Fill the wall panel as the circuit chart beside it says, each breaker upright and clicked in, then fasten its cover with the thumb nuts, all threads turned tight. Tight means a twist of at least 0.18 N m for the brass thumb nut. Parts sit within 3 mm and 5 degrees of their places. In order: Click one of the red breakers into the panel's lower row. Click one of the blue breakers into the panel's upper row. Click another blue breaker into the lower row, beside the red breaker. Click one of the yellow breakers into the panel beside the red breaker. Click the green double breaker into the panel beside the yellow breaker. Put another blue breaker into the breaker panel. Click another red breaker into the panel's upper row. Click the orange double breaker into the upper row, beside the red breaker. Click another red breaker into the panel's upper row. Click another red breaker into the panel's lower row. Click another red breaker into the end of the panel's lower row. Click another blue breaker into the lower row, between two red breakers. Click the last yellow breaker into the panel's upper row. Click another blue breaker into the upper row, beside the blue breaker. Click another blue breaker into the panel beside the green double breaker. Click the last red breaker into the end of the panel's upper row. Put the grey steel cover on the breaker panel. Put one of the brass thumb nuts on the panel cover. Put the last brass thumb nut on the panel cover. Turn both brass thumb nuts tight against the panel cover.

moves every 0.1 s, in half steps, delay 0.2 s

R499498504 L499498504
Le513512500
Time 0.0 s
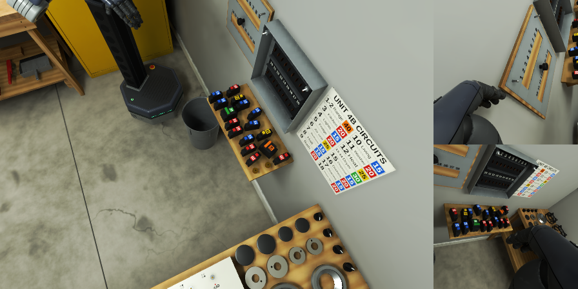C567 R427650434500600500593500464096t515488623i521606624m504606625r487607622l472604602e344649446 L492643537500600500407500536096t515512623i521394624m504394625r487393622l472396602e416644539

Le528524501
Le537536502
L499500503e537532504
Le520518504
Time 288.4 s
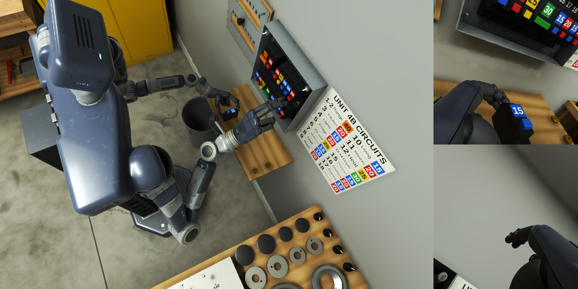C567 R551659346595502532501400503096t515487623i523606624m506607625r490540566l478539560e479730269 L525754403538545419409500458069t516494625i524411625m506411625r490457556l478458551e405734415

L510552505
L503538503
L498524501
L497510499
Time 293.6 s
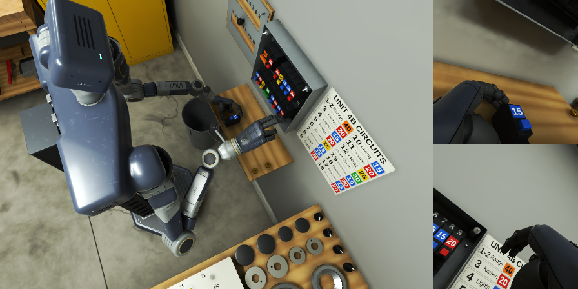C567 R556684346588532535529405514057t515511625i523582626m506585626r490540566l478539560e475726259 L530772405538545419410500457080t515500624i524405625m507405625r490457556l478458551e413734417

R518594498487496536500t500501500i500496500m500497500r500501500l501500500 L501496496531502515500l501501504
R519592500487498536500t500503500m500496500 L500494494532502514500r500500502
R519592500487502536500t501515497i500491499m500492498r500500499l500500499 L500494494532500514500r500500502l500500502
R516592499487504534500t503537487i499481495m500481494r500500497l500500497 L500494494533500516500r500500502l500500502
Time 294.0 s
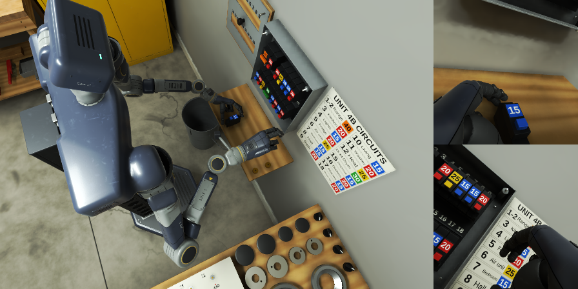C567 R560706346575557534552418524038t516522624i523575625m506575624r490540566l479539559e479719251 L530772404533563429409500458093t515508624i524399625m507400625r490459562l478460557e412731423

R516592499487508534500t500498500i500501500m500500501r500499500l500499500e541490509 L501494496533500516500r500500502
R519590500488510534500t499485503r500500501l500500501e544492517 L501496496532500514500r500500502
R520592502488510534500r500500502 L501498496532500514500r500500502
R519592500487510534500 L501498496533500516500
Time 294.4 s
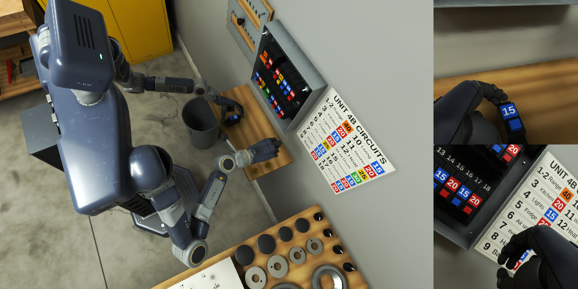C567 R564728345557578525573438529003t517544618i523562623m506563622r490540564l479539558e487716252 L530771404524581447409500458093t515507624i524399625m507400625r490460564l478461560e415730425

R519592500487508534500 L501496496533500516500
R519592500488508534500e547494530 L501496496532500514500
R517586500490510531500e547492532 L500498494532500514500
R515566499491508524500 L502498493532500514500
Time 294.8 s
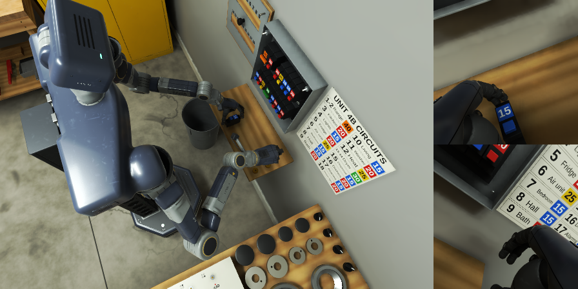C567 R568749345536592513588462528038t515520624i523573626m506573626r490540566l478539559e496716257 L530771403514594469409499458093t515507624i524399625m507400625r490460566l478461560e422730425

R508542499493504517500 L502498493531500515500
R502520499 L499498496525500510500
L497498497515500506500
L497498497507502502500
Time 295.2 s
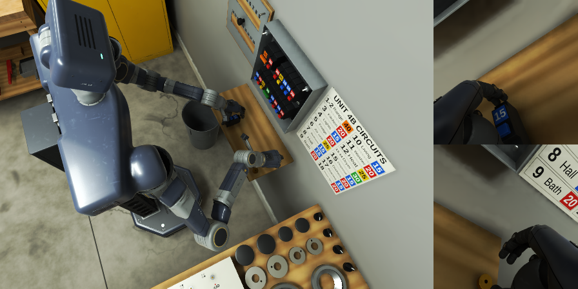C567 R571765344517598505595482525039t515520624i523573626m506573626r490540566l478539559e503715263 L531771403503600492409500458093t515508624i524399625m507400625r490460566l478461560e432727427

L498498501503502501500
hold
L498500501
hold
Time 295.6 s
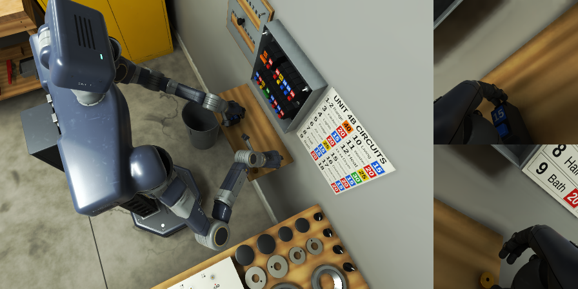C567 R571766344517598505595482525039t515520624i523573626m506573626r490540566l478539559e503715263 L531771403500600500409500458093t515508624i524399625m507400625r490460566l478461560e435726427

hold
hold
R496498501
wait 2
R498498501
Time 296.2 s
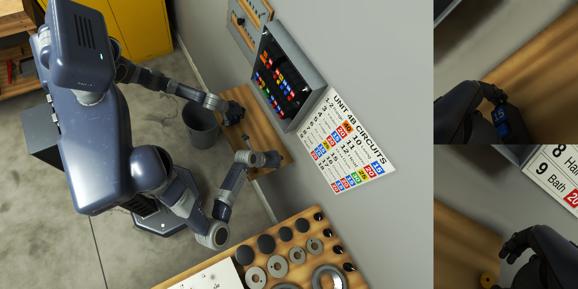C567 R571766345517598505595482525039t515520624i523573626m506573626r490540566l478539559e503715263 L531771403500600500409500458093t515508624i524399625m507400625r490460566l478461560e435726427

hold
Lt500492500i500509500m500509500
L499500498500498500500t500489500i500513500m500513500
Lt500489500i500512500m500513500
L500498500t500491499i500505500m500505500
Lt500490500i500505500m500505500l500500499
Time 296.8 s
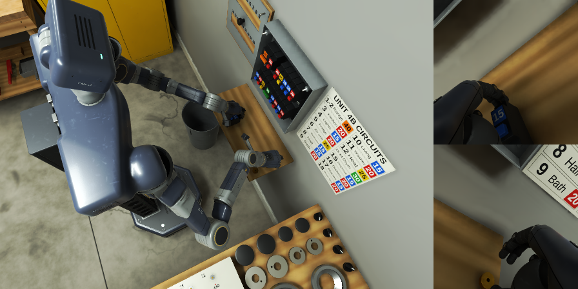C567 R571766345517598505595482525039t515520624i523573626m506573626r490540566l478539559e504715264 L531771403500600500409500458078t515501625i524407625m507407625r490460566l478461560e436726427

Lt502463496i499518499m499517497r500500498l501500498
Lt505441485i498531496m499529493r500500497l501500497
Lt506435478i497535494m499533490
L497498499i497536493m499534490r500500497l501500497
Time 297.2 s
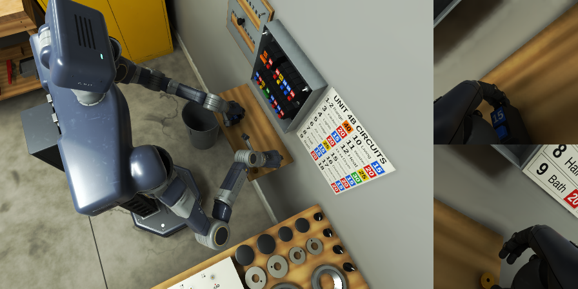C567 R571766345517598505595482525039t515520624i523573626m506573626r490540566l478539559e503715264 L531771403500600500409500458070t515496624i524412625m507411625r490460565l478461559e436726427

L497492499501500497500t506435476i497536493m499534490r500500497e502496506
L496480499504500492500t506434475i498537493m499535490l500500498e496498506
L496462499507500485500t506434474r500500497l500500498
L492448496512500475500
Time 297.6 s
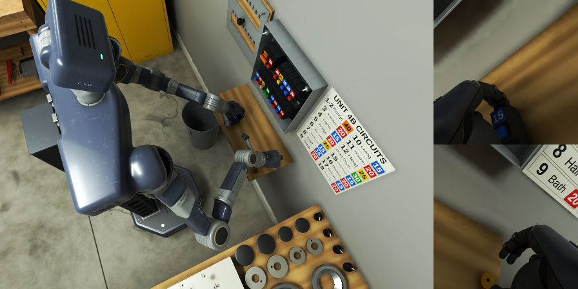C567 R571766345517598505595482525039t515520624i523573626m506573626r490540566l478539559e503715264 L531771402501600500409501458068t515495625i523413625m506412625r490460562l479461556e436726427

L493438498514500468500r500499497l500499498
L492436496515500465500e463512492
L497434497516500467500
L501432496516500467500t508433474r500499498l500499498
